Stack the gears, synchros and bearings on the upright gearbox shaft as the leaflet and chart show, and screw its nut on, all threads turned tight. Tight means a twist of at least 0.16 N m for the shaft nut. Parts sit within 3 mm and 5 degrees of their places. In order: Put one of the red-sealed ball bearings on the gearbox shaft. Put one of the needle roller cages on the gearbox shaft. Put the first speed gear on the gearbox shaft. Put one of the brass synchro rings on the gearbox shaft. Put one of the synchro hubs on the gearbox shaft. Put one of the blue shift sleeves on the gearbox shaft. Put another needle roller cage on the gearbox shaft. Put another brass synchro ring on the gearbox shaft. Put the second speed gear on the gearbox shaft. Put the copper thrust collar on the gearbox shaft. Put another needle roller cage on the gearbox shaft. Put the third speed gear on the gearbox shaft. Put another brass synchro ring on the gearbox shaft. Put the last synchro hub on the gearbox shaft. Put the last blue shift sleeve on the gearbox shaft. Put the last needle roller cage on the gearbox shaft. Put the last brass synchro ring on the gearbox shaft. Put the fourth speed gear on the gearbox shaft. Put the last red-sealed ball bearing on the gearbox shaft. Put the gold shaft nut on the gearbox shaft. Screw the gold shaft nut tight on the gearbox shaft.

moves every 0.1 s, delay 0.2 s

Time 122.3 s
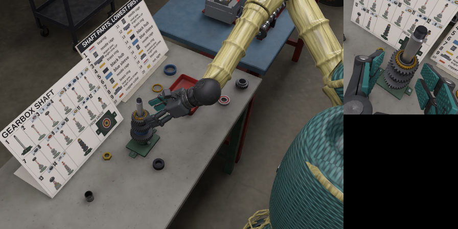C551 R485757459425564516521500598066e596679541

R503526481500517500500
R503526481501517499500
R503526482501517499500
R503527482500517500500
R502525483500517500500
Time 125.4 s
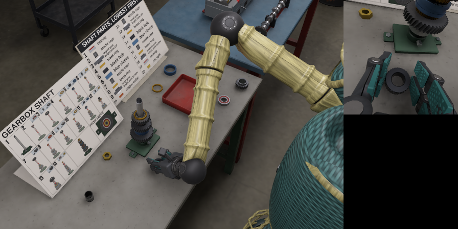C551 R489799439449564557575500566043e547701506

R499454501500499500500
R498448503500495500500
R497447505500490500500
R496447506500487500500
R495446506500486500500
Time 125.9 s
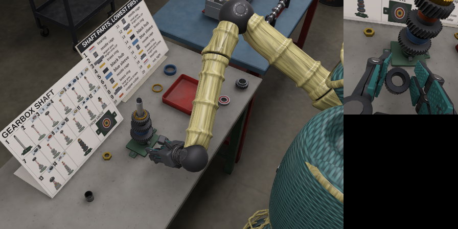C551 R488779440447564555572500569043e555689510

R495447507500485500500
R495448508500485500500
R495448510500486501500e540486525
R494449511500486501500e538491524
R492454513500487500500e535494522
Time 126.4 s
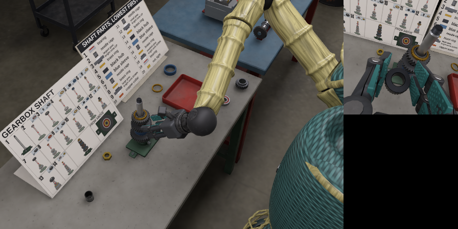C551 R485750444435565539551500586043e575674523

R490460516500488500500e531499520
R488476519500490501500
R486491522500491501500
R483504527500491500500
R482511530500490500500
